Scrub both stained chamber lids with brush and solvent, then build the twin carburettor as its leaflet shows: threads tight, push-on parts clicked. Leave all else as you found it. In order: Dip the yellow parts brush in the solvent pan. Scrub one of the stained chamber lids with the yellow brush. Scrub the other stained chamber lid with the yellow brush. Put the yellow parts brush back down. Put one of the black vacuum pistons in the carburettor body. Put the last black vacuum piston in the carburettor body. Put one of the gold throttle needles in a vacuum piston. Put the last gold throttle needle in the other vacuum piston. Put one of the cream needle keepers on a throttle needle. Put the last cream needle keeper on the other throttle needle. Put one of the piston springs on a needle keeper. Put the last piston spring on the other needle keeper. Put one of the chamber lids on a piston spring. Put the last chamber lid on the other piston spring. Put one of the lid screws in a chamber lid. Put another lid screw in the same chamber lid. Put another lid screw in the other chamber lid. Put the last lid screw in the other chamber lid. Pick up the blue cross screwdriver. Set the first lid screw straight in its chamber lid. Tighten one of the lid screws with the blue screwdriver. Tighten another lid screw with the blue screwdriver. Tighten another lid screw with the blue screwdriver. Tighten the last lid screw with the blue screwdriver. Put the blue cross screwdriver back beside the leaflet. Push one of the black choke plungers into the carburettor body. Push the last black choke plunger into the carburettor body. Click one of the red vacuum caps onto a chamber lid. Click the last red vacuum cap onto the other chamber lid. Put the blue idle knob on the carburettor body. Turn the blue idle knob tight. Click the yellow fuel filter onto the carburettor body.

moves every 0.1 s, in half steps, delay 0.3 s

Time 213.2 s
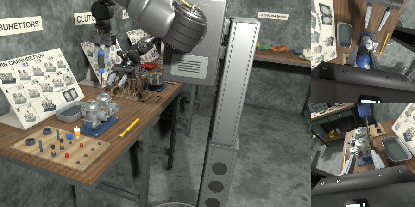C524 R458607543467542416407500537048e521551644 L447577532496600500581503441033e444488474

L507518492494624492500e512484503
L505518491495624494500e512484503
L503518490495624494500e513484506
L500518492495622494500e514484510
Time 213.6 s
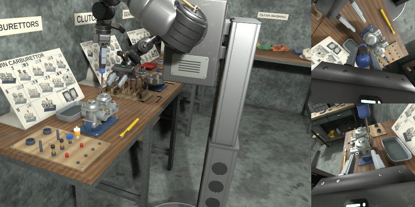C524 R458607543467542416407500537048e521551644 L448577532497600501506501400033e447483474

L500518494495624496500e517484513
L500518494494626498500e519484514
L497518495496626499500e519486514
L495518496497624497500e507498510
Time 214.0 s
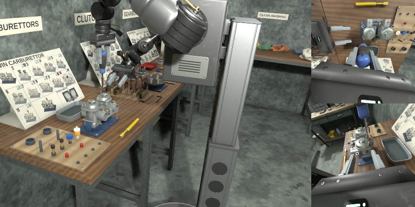C524 R458607543467542416407500537048e521551644 L448577531499600501428500431033e450477474

L494518498497622497500e498510508
L496518501499624498500e496512505
L495518503499624498500e494512505
L497518503501626498500e494512505
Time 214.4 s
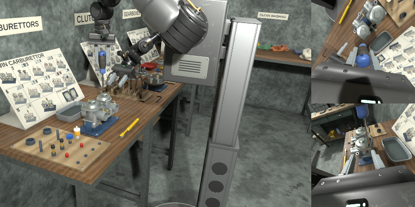C524 R458607543467542416407500537048e521551644 L447577530499600500401499512033e453474475

L498518506501624498500e493512504
L500518506501622498500e494512505
L500518508501624496500
L502518509502618494500
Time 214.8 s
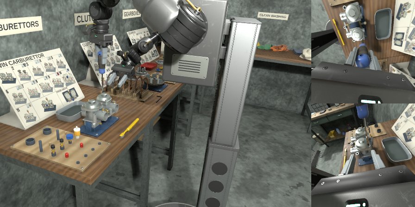C524 R458607543467542416407500537048e521551644 L446577530499600499446500584033e453474476

L502518507502574494500
L505518506501532496500
hold
L503518503504504495500
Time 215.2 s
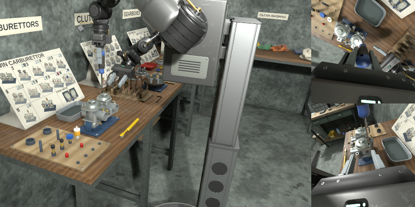C524 R458607543467542416407500537048e521551644 L445577531498600498517502599033e456473478

hold
hold
L503510503504490495500
L503502503503470497500
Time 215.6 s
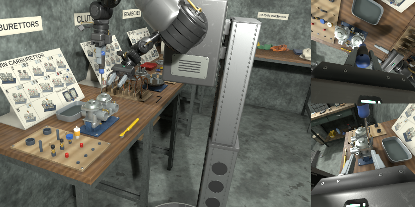C524 R458607543467542416407500537048e521551644 L445577531498600498519502598033e456472478

L504500501503434497500
L504500499503402497500
L505500497505386497500
L507500498504384499500
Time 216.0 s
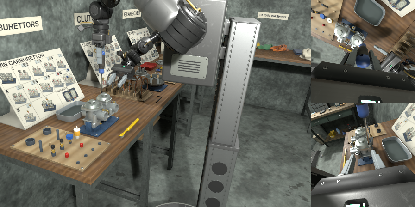C524 R457607543467542416407500537048e521551644 L445577531499600498495502600033e455473477

L507500498504382499500
L506500500502382499500
L504500499502382499500e479524487
L506500500501382498500
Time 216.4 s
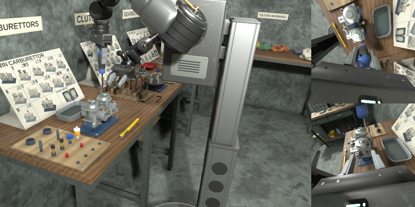C524 R457607543467542416407500537048e521551644 L446577530499600499423500563033e449478474

L506502500501382498500
L506502500500384500500
L506502500500382500500
L504502499499382498500e489524501
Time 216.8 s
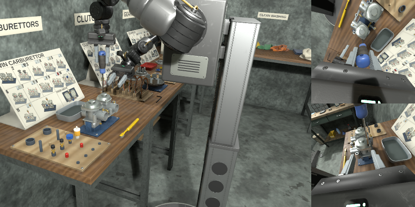C524 R457607543467542416407500537048e521551644 L447576530499600500401499483033e445484472

L504502501499382498500e501504504
L506502502499382498500
L506502500497384497500e505500510
L504502501497382495500e504502507
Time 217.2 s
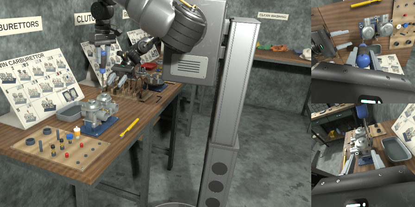C524 R457607543467542416407500537048e521551644 L448576531499600501449500414033e443488472

L504502501497384495500e506498508
L506502500497384495500e502506509
L504502499497382495500e502502507
L504502499498384493500e501504504
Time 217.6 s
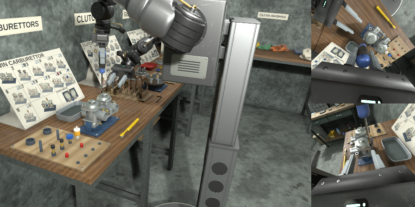C524 R457607543467542416407500537048e521551644 L447576532498600501531502405033e444488473

L504502499498382493500e503500505
L504502499500390494500e499504502
L506502500500430492500
L508502500500472492500
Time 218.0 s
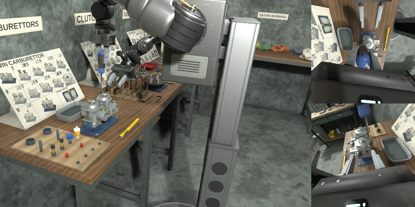C524 R457607543467542416407500537048e521551644 L446576532497600500592503461033e444487474

hold
hold
L512506495
L513510491
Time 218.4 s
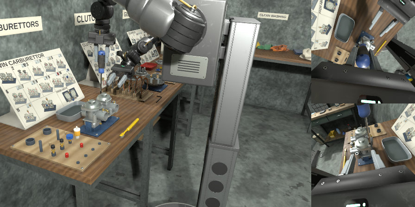C524 R457607543467542416407500537048e521551644 L446576532497600500600503493033e444488474

L513514491
L510518495
hold
hold
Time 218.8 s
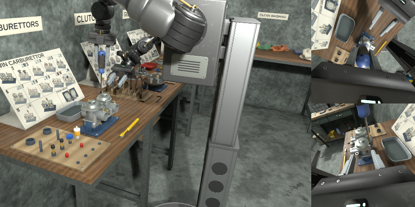C524 R458607543467542416407500537048e521551644 L446576532495600502600505493033e443488472

hold
L512518495495552490500
L512520493495600490500e507490504
L512520493492622491500e511484505
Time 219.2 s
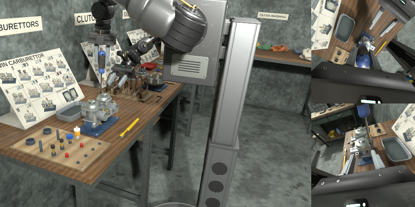C524 R458607543467542416407500537048e521551644 L446576532496600501600505493033e443488473

L510518493492624491500e512486508
L509518490492624491500e514486510
L507518490492622493500e514484510
L505518489492624493500e515486513
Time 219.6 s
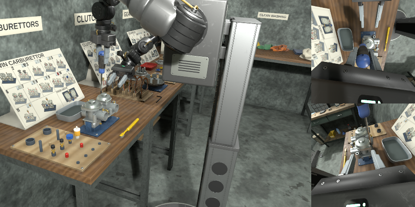C524 R458607543467542416407500537048e521551644 L447577532496600503566505425033e446483473

L503518488491626495500e518486516
L501518490491624495500e520484516
L501518490492622498500e522484519
L500518492492622498500e514492517
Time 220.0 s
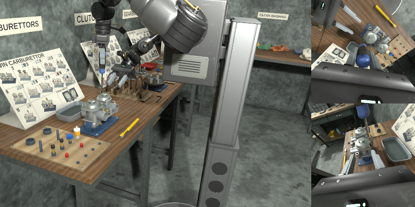C524 R458607543467542416407500537048e521551644 L448577531498600503484502401033e449478473

L498518493494624498500e506502514
L497518495494626498500e499510510
L497518497496624499500e500508508
L497518497496622499500e498512508
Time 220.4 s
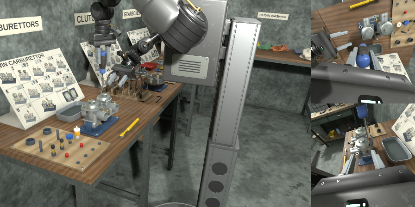C524 R458607543467542416407500537048e521551644 L448577530499600501414500449033e452474474

L496518499497622497500e498510508
L498520501499624498500e496512507
L499520502499624498500e493514504
L501520504499624498500e494514507
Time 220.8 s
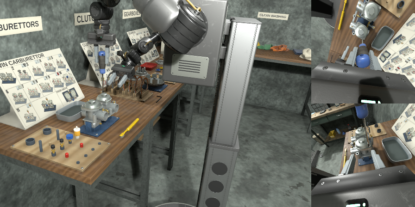C524 R458607543467542416407500537048e521551644 L447577530499600500406499533033e453474475

L503520505499626496500e493514504
L503520505500624494500e500508506
L505520506500616494500e507500510
L505520504499576496500
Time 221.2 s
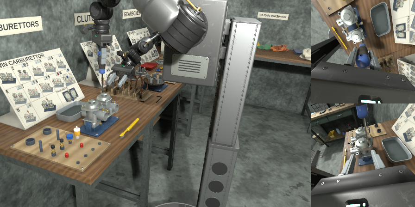C524 R458607543467542416407500537048e521551644 L446577530498600500466500594033e453474476

L506520502499530496500
hold
hold
L502510501502490494500
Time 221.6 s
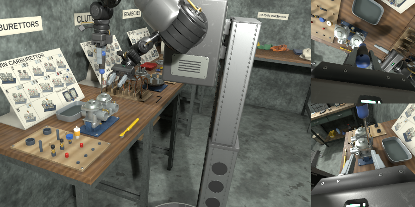C524 R458607543467542416407500537048e521551644 L446577531497600499519501598033e456472477

L502504499502470494500
L502502499501436496500
L505502497501404496500
L505502497502388499500
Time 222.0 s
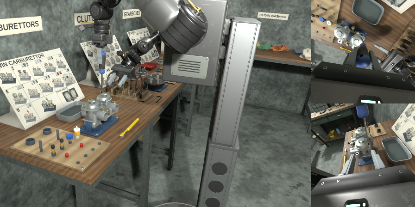C524 R458607543467542416407500537048e521551644 L446577531498600499509501600033e455473477

L503500497502384499500
L503500497502382499500
L503500497502382499500
L502500499500382500500
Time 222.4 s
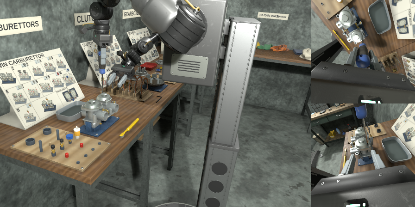C524 R458607543467542416407500537048e521551644 L447577530499600499438500579033e450477474

L502500499500382500500
L504500499500384500500e487522496
L504500499500382500500
L504500501499384502500
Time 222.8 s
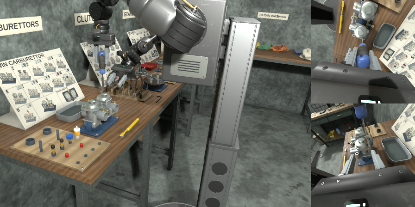C524 R457607543467542416407500537048e521551644 L447577530500600500400500504033e445483472

L504500501499382502500
L502500501500384500500e499504502
L502500501500384500500
L503500503500384500500e503496503
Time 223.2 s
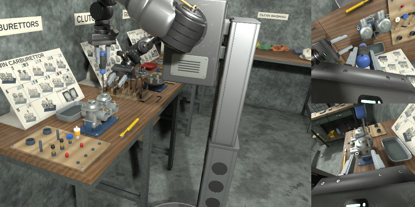C524 R458607543467542416407500537048e521551644 L448577530500600500432500427033e443488471

L503500503500384500500
L501500502500382500500e503496503
L499500502500382500500e503498503
L499500504500382500500e503498503
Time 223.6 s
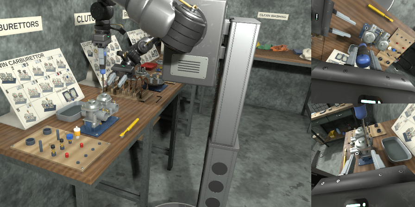C524 R458607543467542416407500537048e521551644 L448577530500600500510500400033e443488472

L499500504500382500500e501502504
L498500501499384502500e501500502
L498500501500390500500e501498502
L498500499500428500500
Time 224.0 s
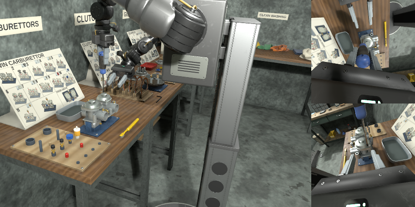C524 R458607543467542416407500537048e521551644 L448577531500600500582500443033e443488472

L498498499
hold
L500498500500500500500
hold
